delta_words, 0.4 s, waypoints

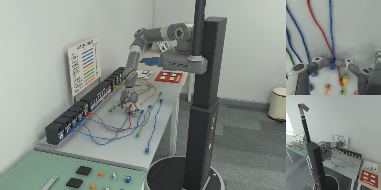R -79 807 1565, -2 99 13, -95 -6 32, 10, tips 0 -19 157, 30 123 158, 0 15 159, -30 118 162. Base. Camera 820, 0 40 92, 100 -1 0

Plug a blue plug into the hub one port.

R right 5 down 2 near 1 tipaway 0 open 2t500500500i500501499m500502501r500507494 B500500500
